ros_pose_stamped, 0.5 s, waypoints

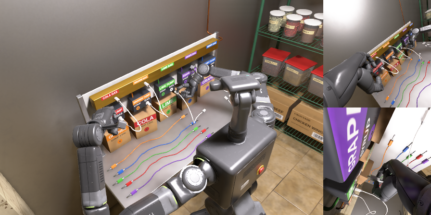R 560 -202 212, 25 97 -6, -6 -4 -100, 3, tips 17 33 107, 18 58 108, 6 45 63, -10 43 56, -22 42 51. L 340 309 459, 21 -43 -88, -78 47 -41, 18, tips 17 -24 106, 17 -70 108, 6 -44 74, -10 -40 66, -22 -40 59. Base. Camera -322 581 1103, 61 -46 -64, -64 -77 -6
right_pose: {position: {x: 0.5600, y: -0.2022, z: 0.2116}, orientation: {x: -0.719, y: 0.109, z: -0.072, w: 0.683}}
right_gripper: {position: 0.0029}
right_thumb: {thumb_x: 0.0173, thumb_y: 0.0333, thumb_z: 0.1065}
right_index: {index_x: 0.0183, index_y: 0.0575, index_z: 0.1083}
right_middle: {middle_x: 0.0063, middle_y: 0.0448, middle_z: 0.0627}
right_ring: {ring_x: -0.0097, ring_y: 0.0428, ring_z: 0.0558}
right_little: {little_x: -0.0219, little_y: 0.0415, little_z: 0.0509}
left_pose: {position: {x: 0.3402, y: 0.3088, z: 0.4586}, orientation: {x: 0.455, y: -0.856, z: 0.244, w: 0.008}}
left_gripper: {position: 0.0178}
left_thumb: {thumb_x: 0.0166, thumb_y: -0.0239, thumb_z: 0.1060}
left_index: {index_x: 0.0169, index_y: -0.0697, index_z: 0.1079}
left_middle: {middle_x: 0.0062, middle_y: -0.0437, middle_z: 0.0740}
left_ring: {ring_x: -0.0099, ring_y: -0.0402, ring_z: 0.0662}
left_little: {little_x: -0.0219, little_y: -0.0395, little_z: 0.0591}
base: {forward: 0.0000, left: 0.0000, turn_left: 0.000}

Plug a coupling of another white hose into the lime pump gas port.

right_pose: {position: {x: 0.5793, y: -0.2025, z: 0.2117}, orientation: {x: -0.719, y: 0.121, z: -0.068, w: 0.680}}
right_gripper: {position: 0.0000}
right_thumb: {thumb_x: 0.0175, thumb_y: 0.0383, thumb_z: 0.1025}
right_index: {index_x: 0.0194, index_y: 0.0501, index_z: 0.1051}
right_middle: {middle_x: 0.0063, middle_y: 0.0446, middle_z: 0.0628}
right_ring: {ring_x: -0.0098, ring_y: 0.0431, ring_z: 0.0557}
right_little: {little_x: -0.0215, little_y: 0.0415, little_z: 0.0509}
left_pose: {position: {x: 0.3398, y: 0.3088, z: 0.4585}, orientation: {x: 0.455, y: -0.857, z: 0.244, w: 0.008}}
left_gripper: {position: 0.0181}
left_thumb: {thumb_x: 0.0165, thumb_y: -0.0238, thumb_z: 0.1059}
left_index: {index_x: 0.0169, index_y: -0.0700, index_z: 0.1082}
left_middle: {middle_x: 0.0062, middle_y: -0.0437, middle_z: 0.0736}
left_ring: {ring_x: -0.0100, ring_y: -0.0400, ring_z: 0.0658}
left_little: {little_x: -0.0217, little_y: -0.0396, little_z: 0.0592}
base: {forward: -0.0001, left: 0.0000, turn_left: 0.000}
